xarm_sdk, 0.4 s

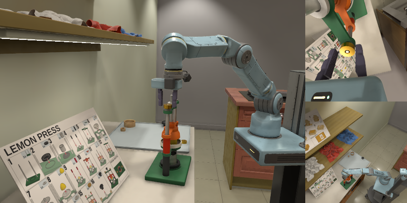R 609 352 302, -1 1 -100, -87 50 1, 41. Base. Camera 733 1178 495, -6 -97 -22, -100 6 1
arm.set_servo_cartesian([608.9, 351.9, 301.5, 179.4, 0.0, -120.0])
arm.set_gripper_position(486)
base.move(0.0, 0.0, 0.0)

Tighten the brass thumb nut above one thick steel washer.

arm.set_servo_cartesian([607.3, 335.8, 302.2, 180.0, 0.6, -70.6])
